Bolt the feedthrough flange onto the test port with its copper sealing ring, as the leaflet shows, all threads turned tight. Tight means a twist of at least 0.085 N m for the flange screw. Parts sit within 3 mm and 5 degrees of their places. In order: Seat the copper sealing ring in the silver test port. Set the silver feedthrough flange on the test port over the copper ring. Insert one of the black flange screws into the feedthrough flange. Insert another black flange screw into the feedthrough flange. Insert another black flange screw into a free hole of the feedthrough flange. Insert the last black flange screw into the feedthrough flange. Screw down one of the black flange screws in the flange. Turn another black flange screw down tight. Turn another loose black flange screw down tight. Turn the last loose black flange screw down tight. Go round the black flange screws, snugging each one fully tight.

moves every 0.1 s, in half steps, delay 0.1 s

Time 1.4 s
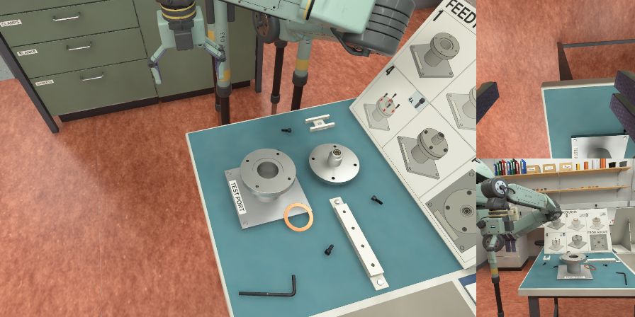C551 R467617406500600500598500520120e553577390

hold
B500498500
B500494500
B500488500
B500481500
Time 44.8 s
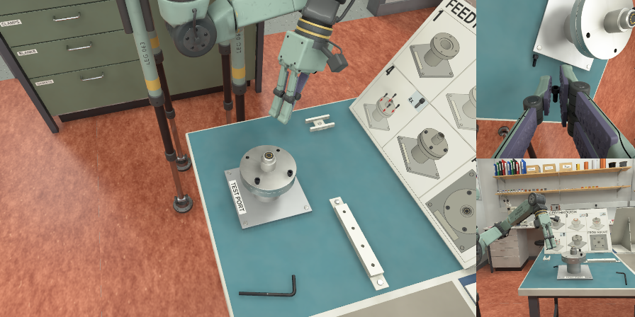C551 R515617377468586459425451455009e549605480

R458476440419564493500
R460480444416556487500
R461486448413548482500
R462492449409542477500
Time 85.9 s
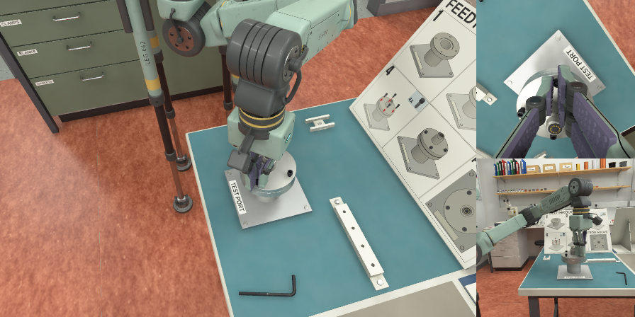C551 R502619340500600500411500545004e540583418

R500500500500508500500
R500500500500508500500
R500500500500498500500
hold
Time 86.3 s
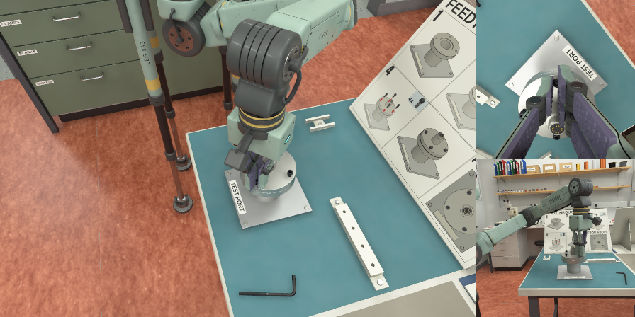C551 R502619340500600500413500549004e540584418

hold
hold
hold
R500500500500512500500
R500500500500522500500
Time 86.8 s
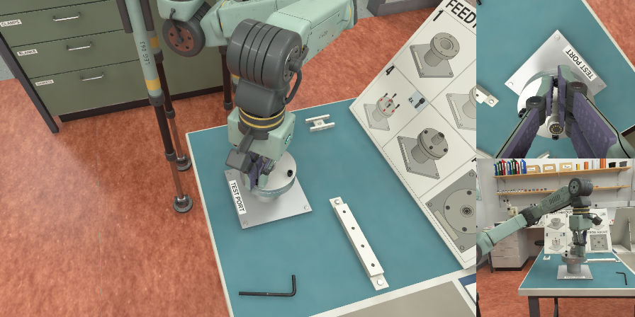C551 R502619340500600500412500548004e540583418

R500500500500522500500
R500500500500520500500
R500500500500512500500
hold
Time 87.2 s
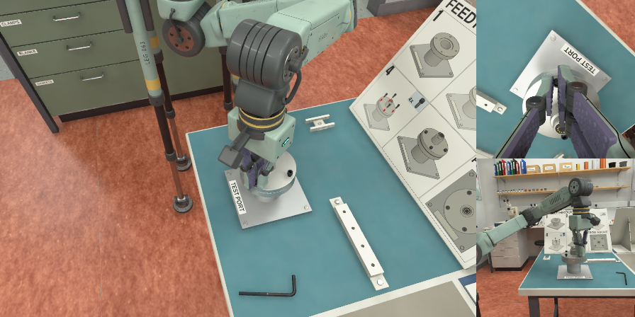C551 R502619340500600500421500561004e540585417

hold
R500500500500502500510
R500500500500502500509
R500500500500500500500
hold
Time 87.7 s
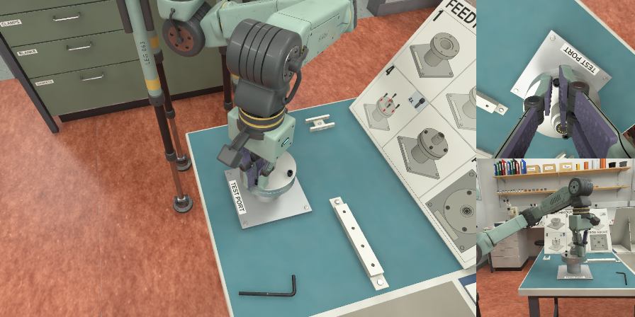C551 R502619340500600500421500562011e540585417

R500490500
R500470500
R506448504
R520434508500502500500
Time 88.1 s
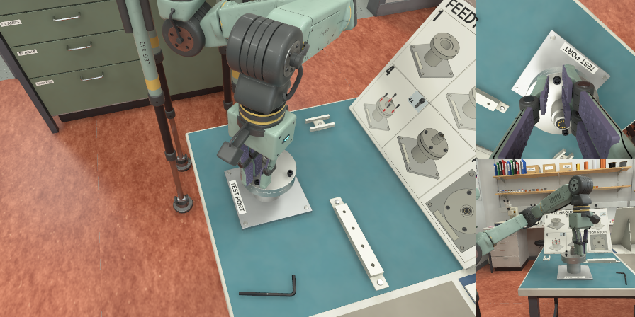C551 R502616340500600500421500562015e539583417

R544454517500504500500
R573500527500506500500
R575542526500506500500e524508555
R544558517e518506542
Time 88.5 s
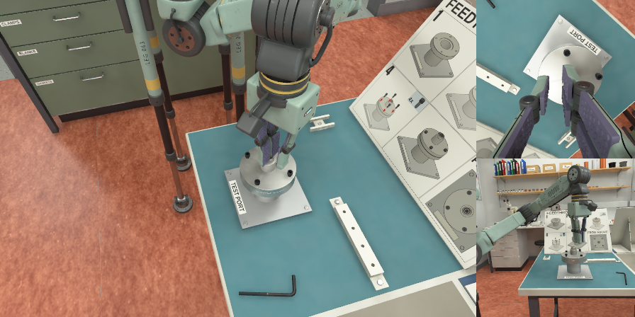C551 R512608343500600500423500564015e540581422

R514550506501502497500e511512519
R503532501e507512505
R502516499500500500500e504508503
R500506500
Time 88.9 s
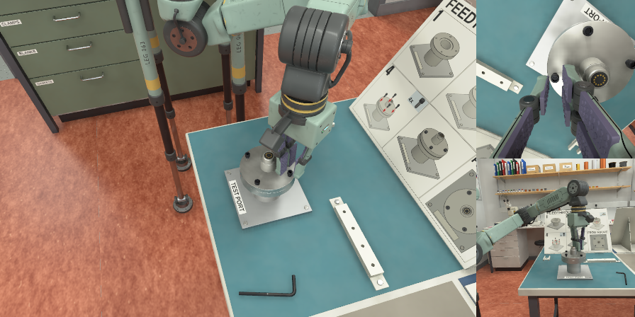C551 R518618345501600500424500565015e543583428

R500502500
hold
hold
R498500505500500500497
R493500508
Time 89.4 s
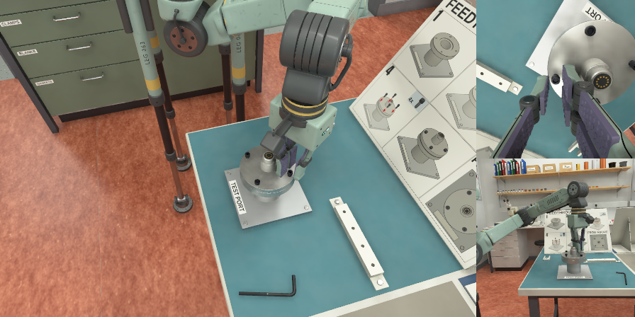C551 R518619345500600500424500565015e543584428

R484500494
R478500482
R494498487
R519498502
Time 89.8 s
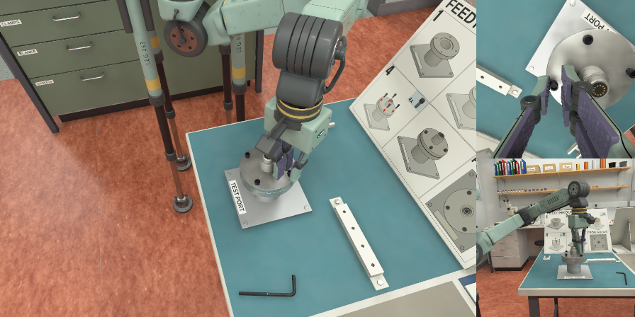C551 R516619343501600500424501565013e543583426

R533500517
R527500525
R508500516
R481500498
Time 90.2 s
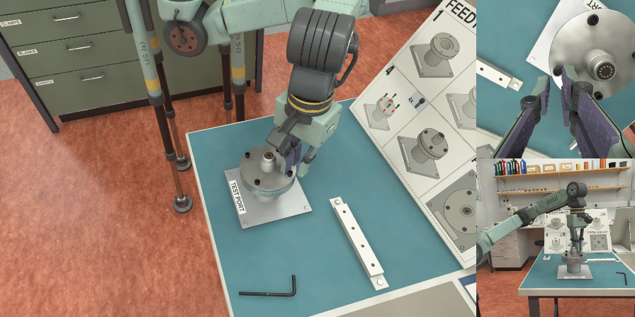C551 R520619347500600500424500565013e544584430

R466500481
R472500474
R492500484
R519500502
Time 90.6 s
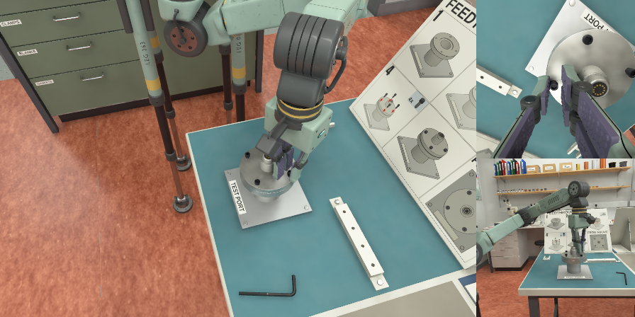C551 R516619343500600500424500565013e543583426

R534500519
R528500526
R508498516
R481500498
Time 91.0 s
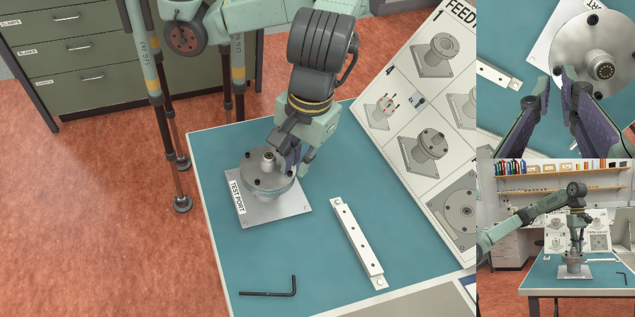C551 R520619347500600500424500565013e544584430

R466500481
R472500474
R490500480
R519498502
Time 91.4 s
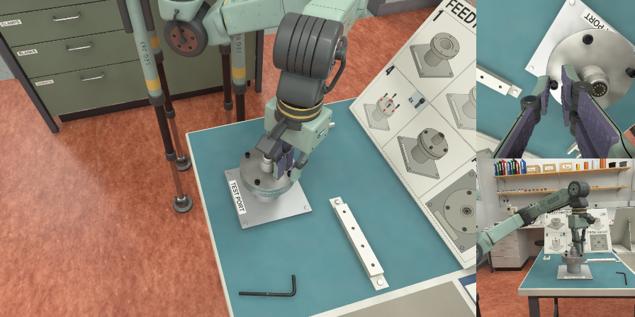C551 R516619343501600500424501565013e543583426

R534498519
R528500526
R508500516
R481500498
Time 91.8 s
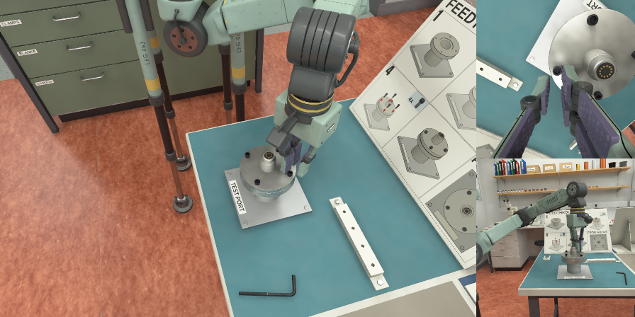C551 R520619347500600500424500565013e544584430

R466500481
R472500474
R491500482
R519500502
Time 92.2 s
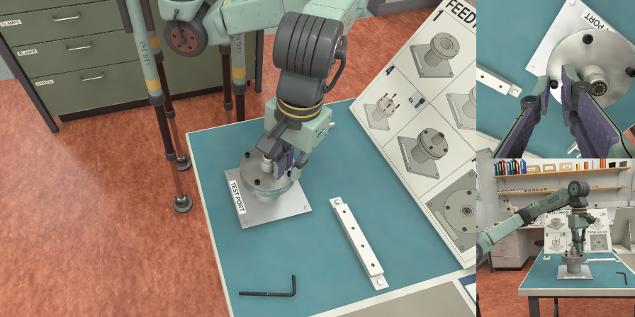C551 R516619343501600500424501565013e543583426

R534500519
R528500526
R507500514
R481500498
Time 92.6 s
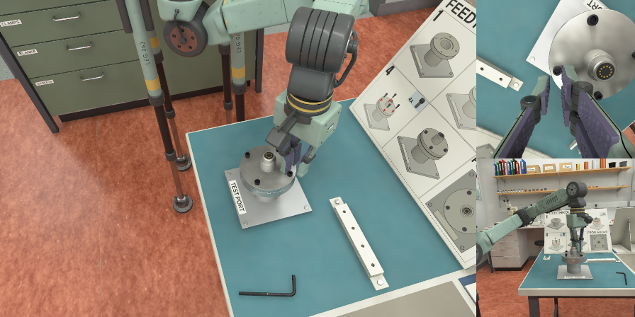C551 R520619347500600500424500565013e544584430

R466500481
R473500475
R492500484
R519500502
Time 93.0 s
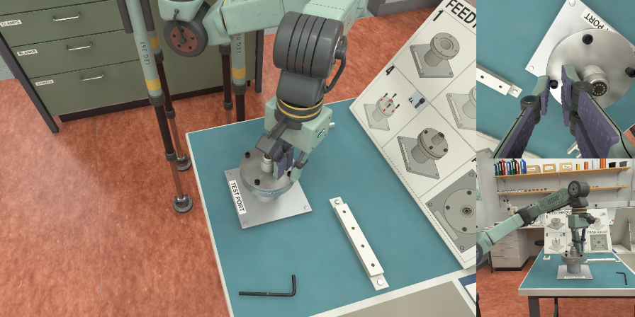C551 R516619343501600500424500565013e543583426

R534500519
R528500526
R508504516
R481504498
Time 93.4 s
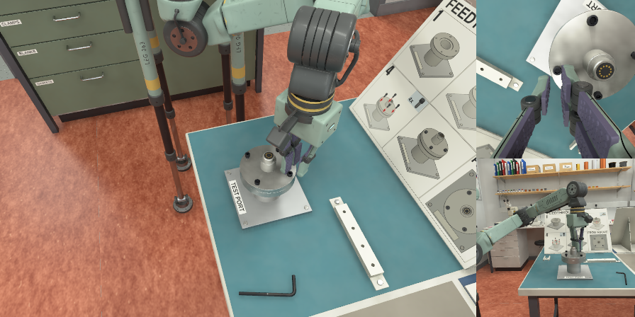C551 R520619347499600500424500565013e544584430

R466502481
R472500474
R493498486
R520498504
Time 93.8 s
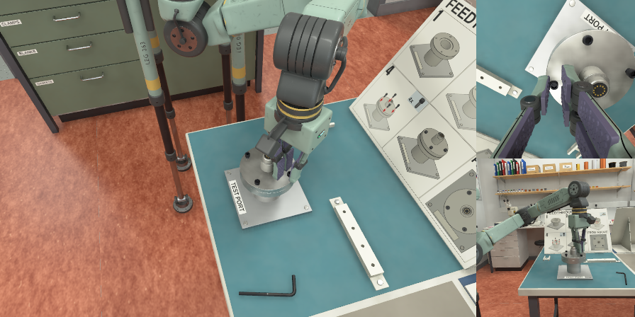C551 R516619343500600500424500565013e543583426

R534500519
R527502525
R508502516
R481502498
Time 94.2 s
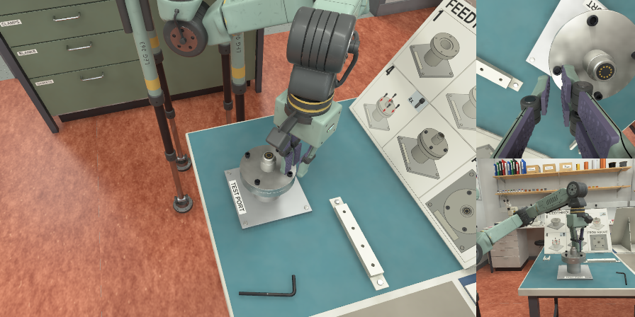C551 R520619347500600500424500565012e544584430

R466502481
R473500475
R492500484
R519500502
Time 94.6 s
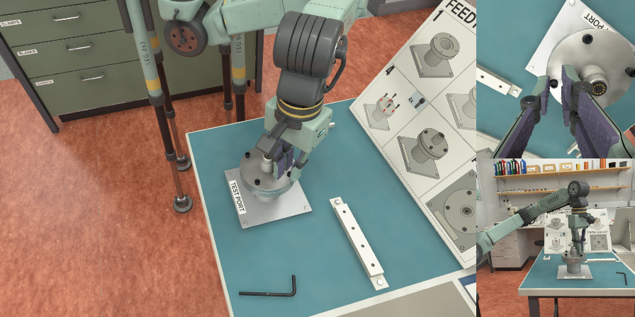C551 R516619344501600500424500565013e543583427

R533500517
R527500525
R508502516
R481502498
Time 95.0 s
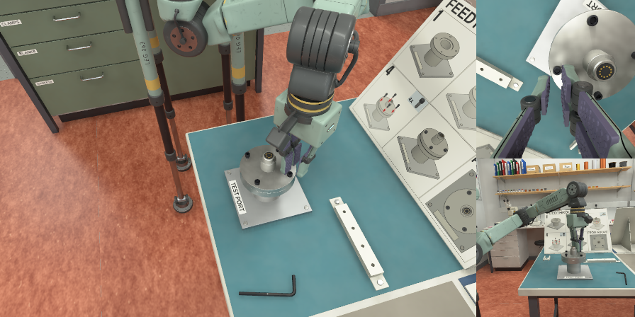C551 R520619347499600500424500565013e544584430

R467500483
R473500475
R492502484
R518500500
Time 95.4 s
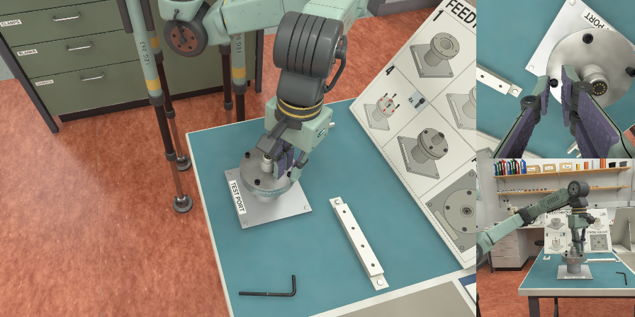C551 R516619344501600500424501565013e543583427

R533500517
R528500526
R513500518
R488500499
